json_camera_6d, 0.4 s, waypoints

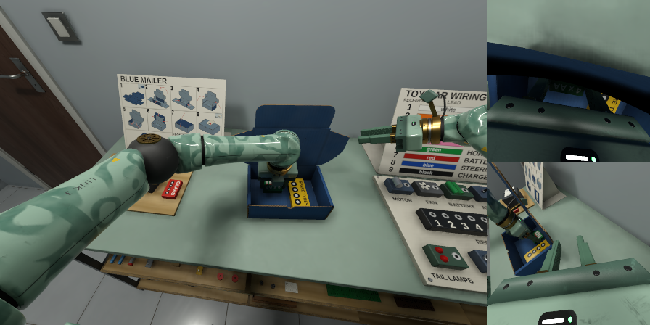R 359 -78 535, -73 0 68, 54 -60 59, 31. L 99 76 617, 1 54 84, 100 2 -2, 63. Base. Head 8 46. Camera 1319, 0 -70 -72
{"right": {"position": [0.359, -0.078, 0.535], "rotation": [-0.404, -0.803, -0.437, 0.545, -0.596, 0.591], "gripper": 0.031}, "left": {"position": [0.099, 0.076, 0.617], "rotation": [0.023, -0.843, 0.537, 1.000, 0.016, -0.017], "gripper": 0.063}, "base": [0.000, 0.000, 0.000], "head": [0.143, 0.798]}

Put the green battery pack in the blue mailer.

{"right": {"position": [0.359, -0.078, 0.535], "rotation": [-0.404, -0.803, -0.437, 0.544, -0.596, 0.590], "gripper": 0.031}, "left": {"position": [0.099, 0.079, 0.620], "rotation": [0.015, -0.844, 0.537, 1.000, 0.010, -0.012], "gripper": 0.078}, "base": [0.000, 0.000, 0.000], "head": [0.142, 0.798]}
